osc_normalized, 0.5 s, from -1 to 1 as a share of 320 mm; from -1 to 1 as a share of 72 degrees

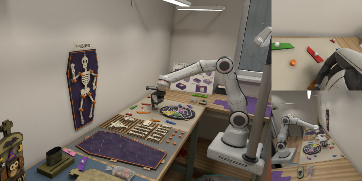R 670 25 3, 0 1 -100, 66 -75 0, 0, tips 24 52 154, 26 81 156, 9 62 91, -14 58 82, -30 58 74. Base. Camera -127 1537 641, 52 -81 -28, -83 -56 5

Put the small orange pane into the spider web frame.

[-0.036, -0.011, 0.118, -0.001, -0.001, -0.146, 1.00, 0.000, 0.000, 0.000, -0.002, -0.004, 0.001, 0.000, 0.004, -0.002, -0.003, 0.005, -0.001, -0.001, 0.002, -0.003, 0.000, 0.000, 0.000]
